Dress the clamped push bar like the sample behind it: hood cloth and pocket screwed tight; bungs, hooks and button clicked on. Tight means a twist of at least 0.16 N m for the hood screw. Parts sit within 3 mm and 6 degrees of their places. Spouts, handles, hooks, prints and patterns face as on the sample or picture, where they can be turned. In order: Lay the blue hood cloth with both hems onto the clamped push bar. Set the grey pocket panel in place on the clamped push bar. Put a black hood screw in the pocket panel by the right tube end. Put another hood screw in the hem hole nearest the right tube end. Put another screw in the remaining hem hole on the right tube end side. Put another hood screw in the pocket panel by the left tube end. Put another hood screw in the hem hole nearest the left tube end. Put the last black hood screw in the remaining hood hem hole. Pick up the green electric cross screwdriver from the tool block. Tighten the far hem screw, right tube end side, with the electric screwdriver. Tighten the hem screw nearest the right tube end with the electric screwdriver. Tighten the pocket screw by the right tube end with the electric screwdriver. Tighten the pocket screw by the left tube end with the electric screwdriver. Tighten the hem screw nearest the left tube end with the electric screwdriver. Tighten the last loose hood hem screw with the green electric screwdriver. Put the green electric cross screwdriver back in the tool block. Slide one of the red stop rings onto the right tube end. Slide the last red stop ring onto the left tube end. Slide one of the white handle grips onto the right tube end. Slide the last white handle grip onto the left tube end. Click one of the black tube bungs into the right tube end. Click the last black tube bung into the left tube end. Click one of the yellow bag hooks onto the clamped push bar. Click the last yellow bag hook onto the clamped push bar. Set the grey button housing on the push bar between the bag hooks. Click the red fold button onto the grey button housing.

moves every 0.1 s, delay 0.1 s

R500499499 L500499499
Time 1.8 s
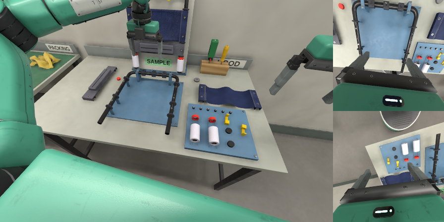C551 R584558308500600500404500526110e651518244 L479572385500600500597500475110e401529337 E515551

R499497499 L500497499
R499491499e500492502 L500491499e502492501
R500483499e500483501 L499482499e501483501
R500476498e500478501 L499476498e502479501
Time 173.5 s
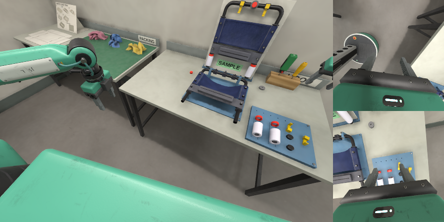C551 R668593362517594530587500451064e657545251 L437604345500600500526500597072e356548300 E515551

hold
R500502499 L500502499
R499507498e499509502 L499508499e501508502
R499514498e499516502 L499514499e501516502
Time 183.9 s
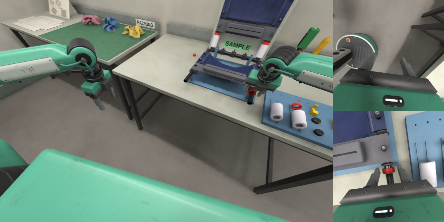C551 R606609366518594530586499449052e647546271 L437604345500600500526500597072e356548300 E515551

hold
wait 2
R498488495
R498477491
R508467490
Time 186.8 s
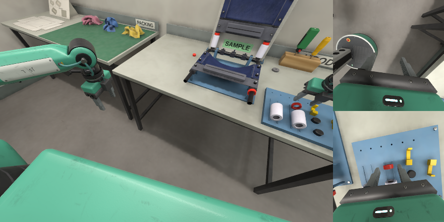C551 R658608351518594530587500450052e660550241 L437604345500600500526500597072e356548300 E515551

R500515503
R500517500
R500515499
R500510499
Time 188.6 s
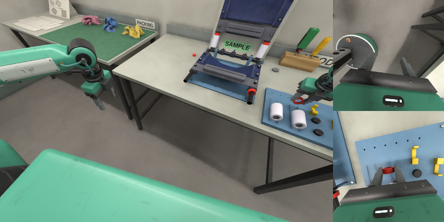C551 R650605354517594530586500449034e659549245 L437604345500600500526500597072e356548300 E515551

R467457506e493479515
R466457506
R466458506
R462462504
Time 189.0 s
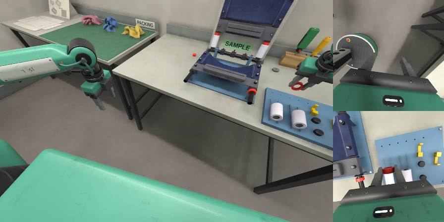C551 R637588356517594529586500449034e657542250 L437604345500600500526500597072e356548300 E515551

R458468501
R453479495
R450491491500499500500
R450503488e492493514
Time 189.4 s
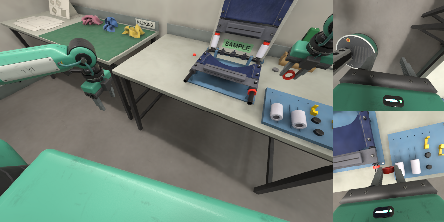C551 R615577355517594529586500449034e653536258 L437604345500600500526500597072e356548300 E515551

R450510485e492494514
R451513484
R451514484
R452514485
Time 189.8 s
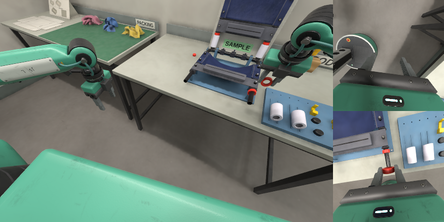C551 R596581350517594529586500450034e650534263 L437604345500600500526500597072e356548300 E515551

R451514486500500500500
R451514491e480496529
R450514497e475497534
R451514507e470500538
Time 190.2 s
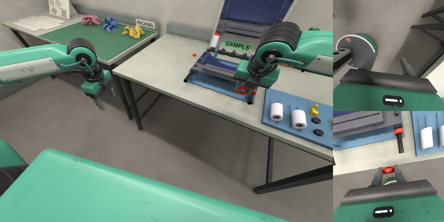C551 R571589345518594529586500450034e640532278 L437604345500600500526500597072e356548300 E515551

R454515517e466502539
R457515525e464505538
R460513530e462507536
R462514533e461508533
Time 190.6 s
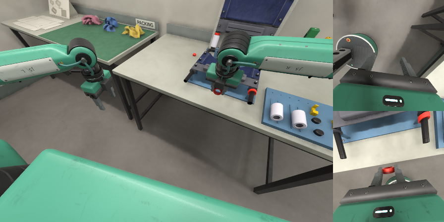C551 R553595353517594529586499450034e628533291 L437604345500600500526500597072e356548300 E515551

R463514534
R463513533
R463513533
R465512531501499500500
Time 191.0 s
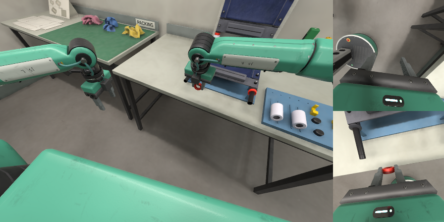C551 R536601368517594529586499449034e610537304 L437604345500600500526500597072e356548300 E515551

R470511528
R479509522
R488507516
R496505509
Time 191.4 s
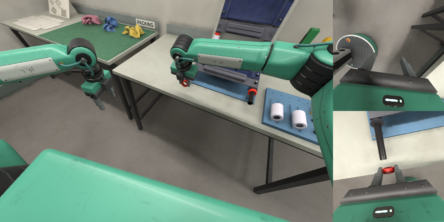C551 R523607380517594529587499450034e592543313 L437604345500600500526500597072e357548300 E515551

R501504505
R502502503
hold
R501499499
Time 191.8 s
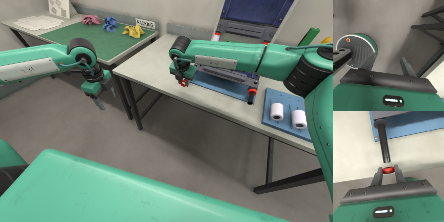C551 R523609382517594530587500450034e591544313 L437604345500600500526500597072e356548300 E515551

hold
hold
R501499499
hold
R502499499
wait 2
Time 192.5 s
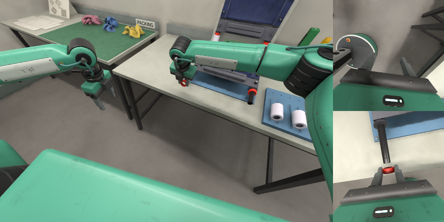C551 R524609382517594530587500450034e591544313 L437604345500600500526500597072e356548300 E515551

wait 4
R503500504
R506500510
R507500512501500501500
R508500513
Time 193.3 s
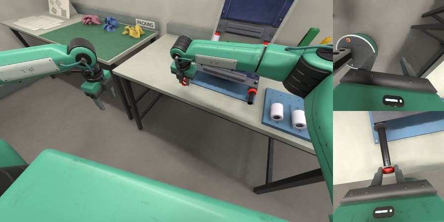C551 R525609385517594529587500450034e591544314 L437604345500600500526500597072e356548300 E515551

R513499520
R517500527
R518500529
R518500528
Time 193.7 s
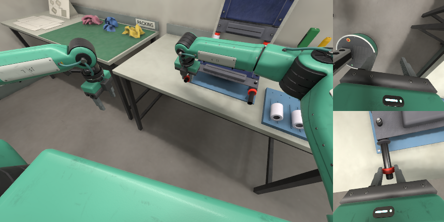C551 R530609394517594530587501450034e590546314 L437604345500600500526500597072e356548300 E515551

R515500523
R511500516
R507500508
hold
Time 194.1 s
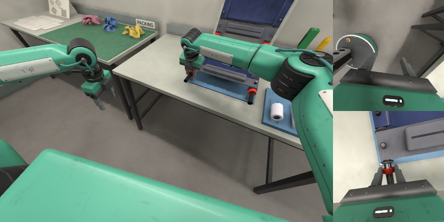C551 R536609405517594530587501450034e586548315 L437604345500600500526500597072e356548300 E515551

hold
hold
R501499499500500500518
R500499499500500501500
hold
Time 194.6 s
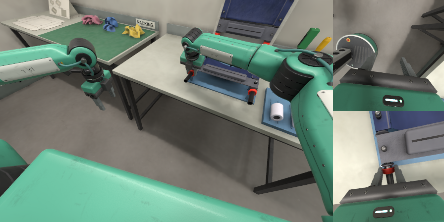C551 R537609406516594531587501450049e586549315 L437604345500600500526500597072e356548300 E515551

hold
hold
hold
hold
R499489495
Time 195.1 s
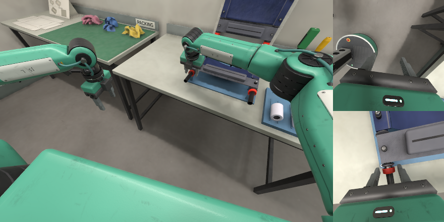C551 R536609406516594531587502450052e586549315 L437604345500600500526500597072e356548300 E515551

R499478491500500500508
R508472485
R520472479
R534482474
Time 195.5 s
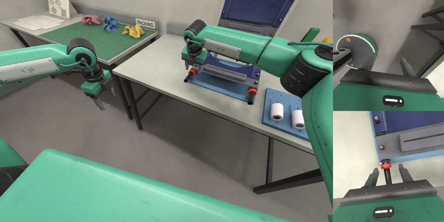C551 R540599400516594531587501450060e594542312 L437604345500600500526500597072e357548300 E515551

R542493471
R545499470e546494478
R545500470
R545499469
